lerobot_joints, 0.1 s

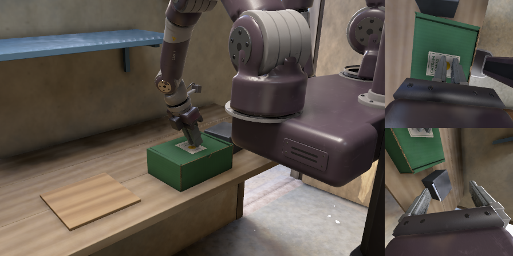R joints -11 8 82 102 7 -71 92, 405 -153 188, 85 4 -53, 53 2 85, 94. L joints -14 42 48 63 51 32 61, 462 -5 106, -2 -41 -91, -100 -4 4, 16. Torso joints 833. Base. Camera -308 658 538, 71 -60 -36, -64 -76 0
{"right_j1.pos": -10.5, "right_j2.pos": 8.4, "right_j3.pos": 81.7, "right_j4.pos": 102.4, "right_j5.pos": 7.3, "right_j6.pos": -70.5, "right_j7.pos": 91.9, "right_grip.pos": 100, "left_j1.pos": -13.9, "left_j2.pos": 42.3, "left_j3.pos": 48.4, "left_j4.pos": 62.8, "left_j5.pos": 50.8, "left_j6.pos": 31.6, "left_j7.pos": 61.3, "left_grip.pos": 17, "t1.pos": 832.8, "forward.pos": 0.0, "left.pos": 0.0, "turn_left.pos": 0.0}

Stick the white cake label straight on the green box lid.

{"right_j1.pos": -7.4, "right_j2.pos": 7.4, "right_j3.pos": 81.1, "right_j4.pos": 103.6, "right_j5.pos": 4.8, "right_j6.pos": -70.0, "right_j7.pos": 91.0, "right_grip.pos": 100, "left_j1.pos": -13.9, "left_j2.pos": 42.9, "left_j3.pos": 48.9, "left_j4.pos": 62.3, "left_j5.pos": 51.5, "left_j6.pos": 31.4, "left_j7.pos": 60.4, "left_grip.pos": 17, "t1.pos": 832.8, "forward.pos": 0.0, "left.pos": 0.0, "turn_left.pos": 0.0}
